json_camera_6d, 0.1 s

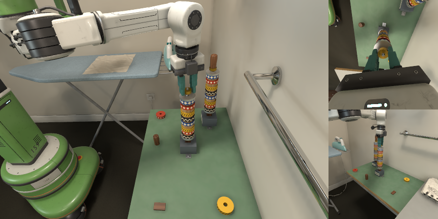R 80 -68 613, 9 78 62, 96 -23 15, 29. Base. Camera 640, -9 -78 -62
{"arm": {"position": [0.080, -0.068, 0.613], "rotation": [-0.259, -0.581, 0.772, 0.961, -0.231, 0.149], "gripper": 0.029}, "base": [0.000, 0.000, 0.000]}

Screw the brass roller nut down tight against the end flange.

{"arm": {"position": [0.079, -0.068, 0.613], "rotation": [0.231, -0.620, 0.750, 0.969, 0.074, -0.237], "gripper": 0.000}, "base": [0.000, 0.000, 0.000]}
